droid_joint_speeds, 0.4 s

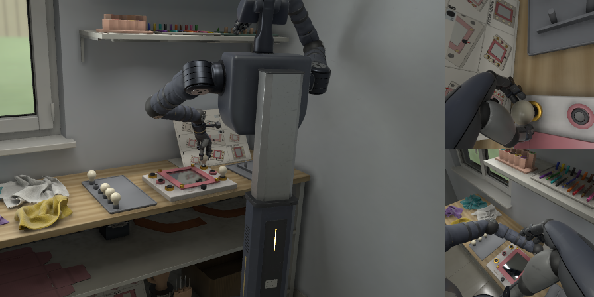R joints 104 28 -33 113 -68 97 -109, 288 -29 1459, -33 38 -87, 76 65 0, 96, tips 15 -12 123, 21 106 124, 4 106 125, -13 107 122, -28 104 102. L joints 60 21 -86 71 60 -53 14, 573 52 842, -18 16 -97, -73 64 24, 42, tips 15 -18 124, 24 -75 125, 7 -76 126, -10 -41 63, -22 -40 56. Torso joints 800. Base. Camera -1414 618 1503, 91 -30 -28, -30 -95 5

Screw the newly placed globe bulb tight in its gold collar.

[0.00, 0.00, 0.00, 0.00, 0.00, 0.00, 0.00, 0.00, 0.000, 0.000, 0.000, 0.000, 0.000, 0.000, 0.000, 0.000, 0.000, 0.000, 0.000, 0.000, 0.000, 0.000, 0.000, -0.22, -0.16, 0.28, 0.11, -0.94, -0.80, 2.25, 0.56, 0.000, 0.000, 0.000, 0.000, 0.000, 0.000, 0.000, 0.000, 0.000, 0.000, 0.002, 0.004, 0.001, 0.001, 0.006, -0.001, 0.000, 0.000, 0.000]
